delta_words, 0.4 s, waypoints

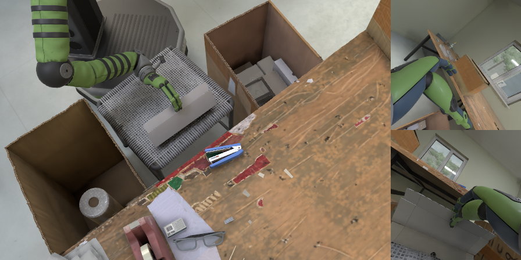R -166 1227 647, 50 55 -68, 32 -84 -45, 0, tips 15 36 146, 23 49 143, 6 50 143. L 199 835 1199, 23 9 -97, -97 0 -23, 118, tips 15 27 141, 23 -110 144, 6 -110 144. Camera 1787, -7 91 41, 100 8 0

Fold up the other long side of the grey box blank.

R right 3 down 22 near 3 tipaway 7 tipleft 5t501509499i499493497m500495498 L right 0
